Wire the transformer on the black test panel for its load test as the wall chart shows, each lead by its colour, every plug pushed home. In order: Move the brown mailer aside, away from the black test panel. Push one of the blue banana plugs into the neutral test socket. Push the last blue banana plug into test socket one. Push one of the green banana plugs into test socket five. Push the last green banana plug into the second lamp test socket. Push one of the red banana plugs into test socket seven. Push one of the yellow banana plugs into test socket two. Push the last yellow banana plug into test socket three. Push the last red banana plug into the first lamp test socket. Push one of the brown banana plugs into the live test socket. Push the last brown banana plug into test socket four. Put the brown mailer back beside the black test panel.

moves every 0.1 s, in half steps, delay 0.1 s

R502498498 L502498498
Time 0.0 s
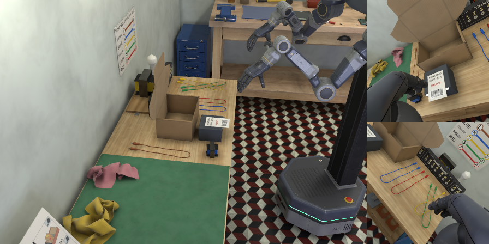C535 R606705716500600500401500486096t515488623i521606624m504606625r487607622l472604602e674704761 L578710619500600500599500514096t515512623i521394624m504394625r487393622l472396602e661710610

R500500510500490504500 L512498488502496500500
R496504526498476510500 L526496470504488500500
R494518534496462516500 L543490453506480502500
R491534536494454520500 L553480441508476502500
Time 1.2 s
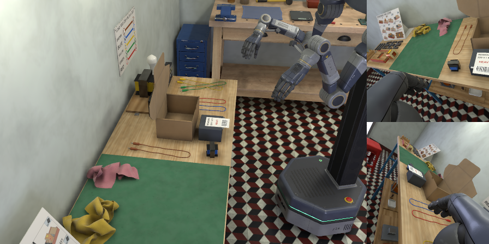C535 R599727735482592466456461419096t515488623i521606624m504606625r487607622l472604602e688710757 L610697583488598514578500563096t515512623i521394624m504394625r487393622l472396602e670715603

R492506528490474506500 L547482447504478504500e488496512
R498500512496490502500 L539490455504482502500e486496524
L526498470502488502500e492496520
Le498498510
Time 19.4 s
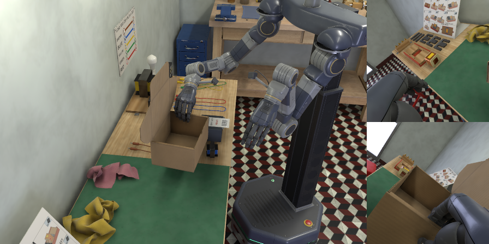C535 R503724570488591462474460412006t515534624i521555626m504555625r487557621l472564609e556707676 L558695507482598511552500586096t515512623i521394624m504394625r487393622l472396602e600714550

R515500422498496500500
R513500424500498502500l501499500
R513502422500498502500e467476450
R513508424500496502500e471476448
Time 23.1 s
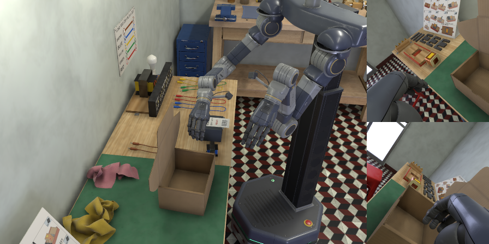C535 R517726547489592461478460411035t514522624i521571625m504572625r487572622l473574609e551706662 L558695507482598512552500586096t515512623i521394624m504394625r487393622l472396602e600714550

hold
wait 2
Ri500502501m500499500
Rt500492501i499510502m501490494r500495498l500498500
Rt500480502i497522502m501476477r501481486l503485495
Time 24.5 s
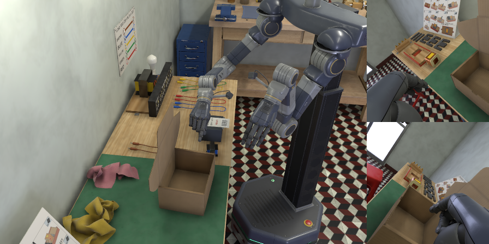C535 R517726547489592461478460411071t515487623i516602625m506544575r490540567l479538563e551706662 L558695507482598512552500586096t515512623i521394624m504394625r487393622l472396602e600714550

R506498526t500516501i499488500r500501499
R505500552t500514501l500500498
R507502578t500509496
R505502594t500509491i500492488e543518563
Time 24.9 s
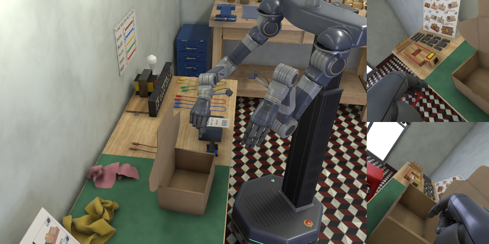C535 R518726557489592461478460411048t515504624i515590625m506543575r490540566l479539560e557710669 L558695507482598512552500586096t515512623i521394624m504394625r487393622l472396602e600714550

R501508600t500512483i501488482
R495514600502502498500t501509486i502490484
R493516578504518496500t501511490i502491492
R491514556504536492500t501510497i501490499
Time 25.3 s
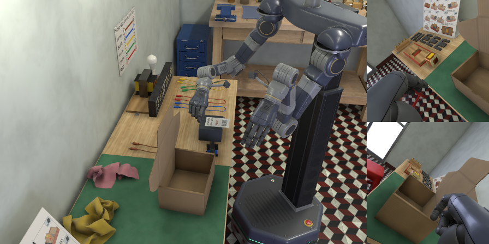C535 R516728577488592462472460413028t516517608i516576608m506543574r490540566l479539560e570715680 L558695507482598512552500586096t515512623i521394624m504394625r487393622l472396602e600714550

R493514550504552488500t501510499i501488500
R491512556504560488500t501509500i501495500
R491512558502564488500t500505500i500498500
R491514560500564488500t500500499i501495498m500500499r500500499l500500499
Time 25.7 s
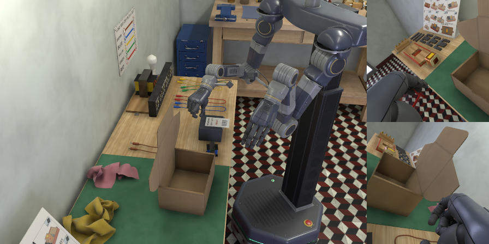C535 R514731589482594470435466432012t517528607i517567608m506543574r490540566l479539560e591723672 L558695507482598512552500586096t515512623i521394624m504394625r487393622l472396602e600714550

R491516560500564486500t500496500i500497500m499500500r499500500l501500500
R491516560498564486500t500501500m499500500
R493516558496564488500t500502499i500498499m500501500
R493514558496564490500t501512496i502489495m501500498r500500498l500500498
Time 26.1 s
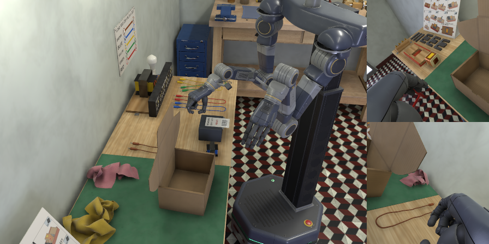C535 R511734600479595477410472466011t517527607i518564608m506543574r490540566l479539560e603724663 L558695507482598512552500586096t515512623i521394624m504394625r487393622l472396602e600714550

R491514558494564490500t500502499i500498499m501500500r501500500l499500500
R491514558492564492500t500500501i499503502m500500501l500500501
R491516558490564492500t500496502r500500501l500500501
R493516558490564494500
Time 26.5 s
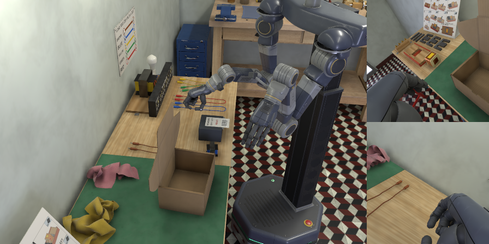C535 R509737613477596482403479514007t517531606i518562607m507544574r490540566l478539560e608724659 L558695507482598512552500586096t515512623i521394624m504394625r487393622l472396602e600714550

R493514558490564496500e443500545
R493514556488564496500i500501500e429496551
R491514560488564498500
R491514556488564500500
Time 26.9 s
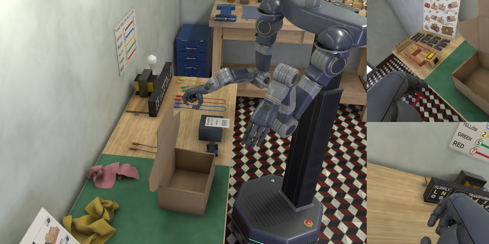C535 R507741625472595486421485559009t518530606i518564608m506544574r490540566l478539560e598724667 L558695507482598512552500586096t515512623i521394624m504394625r487393622l472396602e600714550

R491514556488564500500
R491512554486564502500
R491514554488564504500
R491514556490562506500
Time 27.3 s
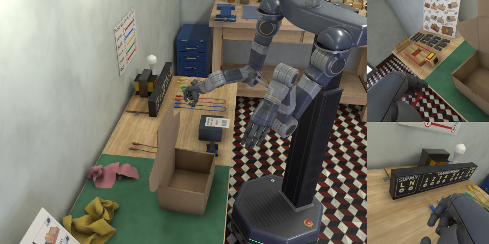C535 R504744638466594493458492590009t518530606i518564608m506544574r490540566l478539560e588722670 L558695507482598511552500586096t515512623i521394624m504394625r487393622l472396602e600714550

R491514554490562506500
R491512552490560508500e460490501
R491512548492550508500e468490504
R491512550494538506500
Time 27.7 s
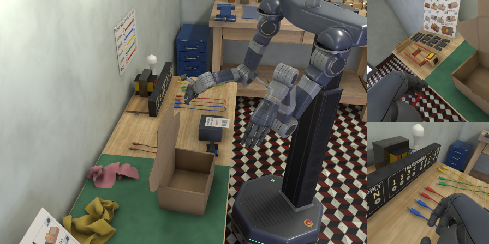C535 R501747650460591503503498600009t518530606i518564608m506544574r490540566l478539560e579721669 L558695507482598511552500586096t515512623i521394624m504394625r487393622l472396602e600714550

R489516570498522504500
R485522590
R481528596
R479532586
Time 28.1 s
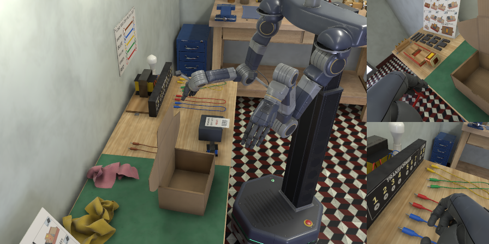C535 R497752669458591507517500599009t518530606i518564608m506544574r490540566l478539560e583721672 L558695507482598511552500586096t515512623i521394624m504394625r487393622l472396602e600714550

R477540544
R478544498
R482538474e470492506
R490528472500500500500
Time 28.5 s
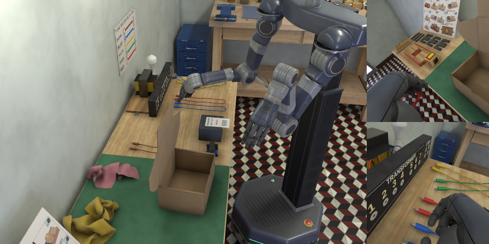C535 R492761672458591507516500599009t518530606i518564608m506544574r490540566l478539560e580720673 L558695507482598511552500586096t515512623i521394624m504394625r487393622l472396602e600714550

R496512484
R502502494
hold
hold
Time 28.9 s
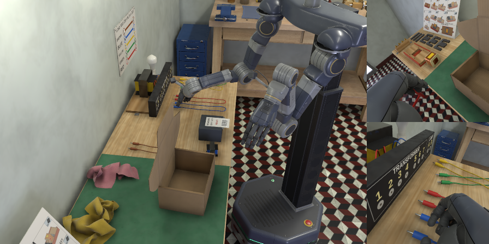C535 R491763670458591507517500599009t518530606i518564608m506544574r490540566l478539560e579720672 L558695507482598511552500586096t515512623i521394624m504394625r487393622l472396602e600714550

R500522502
R498544502
R500544502
R502530502
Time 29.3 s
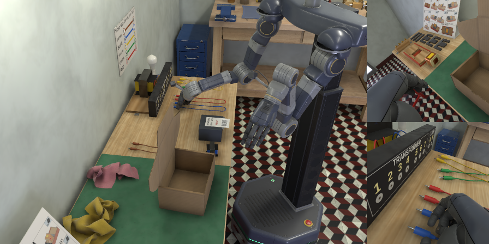C535 R491770670458591507517500599009t518530606i518564608m506544574r490540566l478539560e579720672 L558695507482598511552500586096t515512623i521394624m504394625r487393622l472396602e600714550

R504514500
R504504500
hold
hold
Rt499505501i500496501
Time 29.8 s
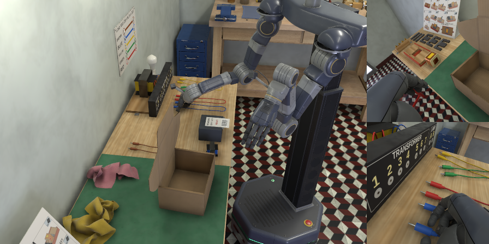C535 R491772670458590507516500599009t518530606i518564607m506544574r490540566l478539560e579720672 L558695507482598511552500586096t515512623i521394624m504394625r487393622l472396602e600714550

hold
Ri500495500
Ri501495500
Ri501495500
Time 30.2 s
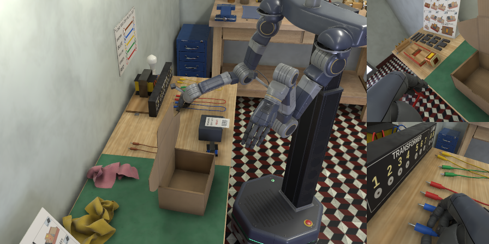C535 R491772670458590507516500599003t518534606i518560608m506544574r490540566l478539560e579720672 L558695507482598512552500586096t515512623i521394624m504394625r487393622l472396602e600714550

Rt500497500i500499500
Rt500500498i500498498m500500499r500500499l501500499
R502504500t500503497i500497497m500500497r500500497l501500497
Rt500505498i501496498
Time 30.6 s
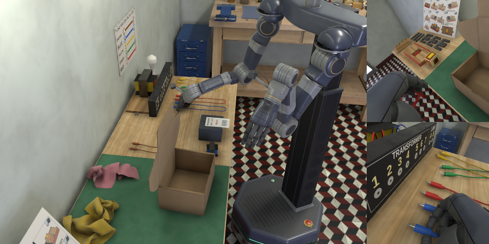C535 R491772670458591507516500599003t518533605i519558607m506544574r490540565l479539559e579720672 L558695507482598511552500586096t515512623i521394624m504394625r487393622l472396602e600714550

Rt500504499m500500497r500500497l501500497
R502496500t500505499i501495499m500500497r500500497l501501497
R502488500m500500497
R502476500t500504499m500500497r500500497l500500498
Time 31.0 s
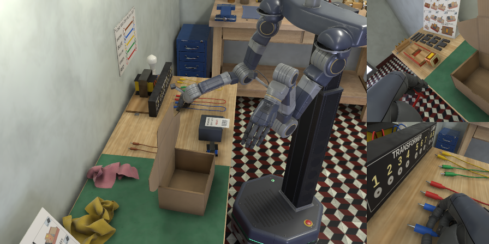C535 R491772670458591507516500599001t518535605i519557607m506544570r490540561l479540555e579720672 L558695507482598511552500586096t515512623i521394624m504394625r487393622l472396602e600714550

R502462500t500502499i500497499m500500497r500501497l500500498
R496452494i500498499m500500497l500501498
R484444486l500501499
R470450478r500501500l500501500
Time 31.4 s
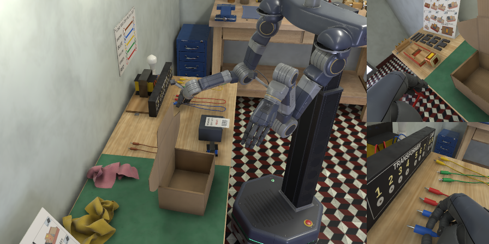C535 R491765670458591507516500599001t518534606i519557608m506544566r490541559l479540553e578720672 L558695507482598511552500586096t515512623i521394624m504394625r487393622l472396602e600714550

R458468469m500500501l500500501e438474499
R458492467e440474493
R466514472e454480487
R476526480
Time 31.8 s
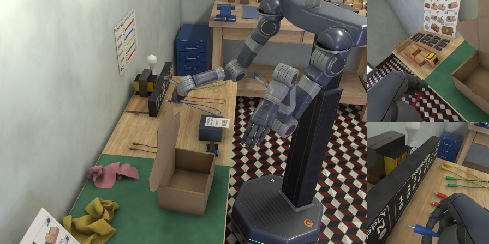C535 R482758663459591507516500599001t518534606i519558608m506544566r490541559l478541553e567715671 L558695507482598511552500586096t515512623i521394624m504394625r487393622l472396602e600714550

R484522488
R492514494t501502500r500500501
R498506496
hold
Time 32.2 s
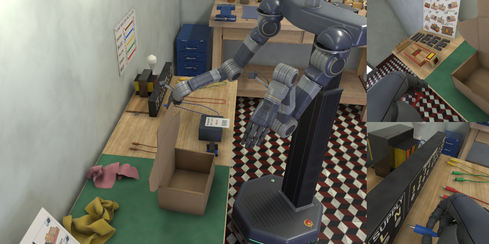C535 R478763660458591507517500599001t518534606i519557608m506544567r490541559l478541554e562713668 L558695507482598511552500586096t515512623i521394624m504394625r487393622l472396602e600714550

Rt500503499i500497499
hold
R498500504500502500500
R488500506500506500500
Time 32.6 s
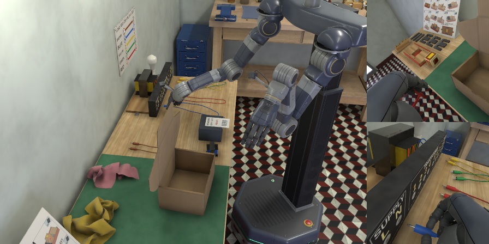C535 R478763660458591507517500599001t518534606i518557608m506544567r490541560l478540554e562713668 L558695507482598511552500586096t515512623i521394624m504394625r487393622l472396602e600714550

R484498504500506500500
R486498502500504500500
R490498502
R490498504
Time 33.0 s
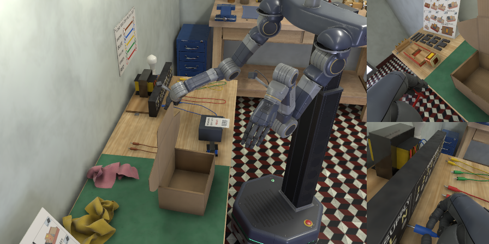C535 R475763661459591509520500598001t518534606i518557608m506544567r490541560l478540554e558711667 L558695507482598511552500586096t515512623i521394624m504394625r487393622l472396602e600714550

R492498502
hold
hold
Ri501496498
